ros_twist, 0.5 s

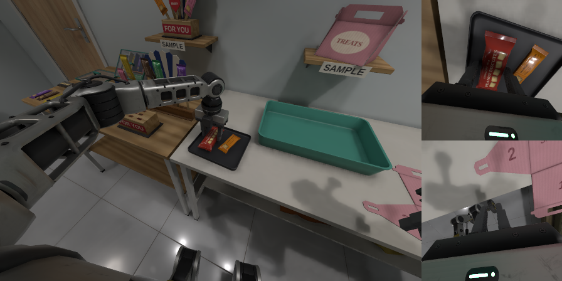R 278 -387 92, 1 1 -100, -34 -94 -1, 21. L 533 96 28, 0 0 -100, -25 -97 0, 57. Base. Head 11 46. Camera 119 16 431, 68 14 -72, 20 -98 0

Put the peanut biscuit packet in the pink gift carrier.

right_twist: {linear: {x: -0.031, y: -0.007, z: -0.098}, angular: {x: 0.00, y: 0.00, z: 0.00}}
right_gripper: {position: 0.021}
left_twist: {linear: {x: 0.000, y: 0.000, z: -0.015}, angular: {x: 0.00, y: 0.00, z: 0.00}}
left_gripper: {position: 0.047}
cmd_vel: {linear: {x: 0.000, y: 0.000}, angular: {z: 0.000}}
head: {pan: 0.00, tilt: 0.00}
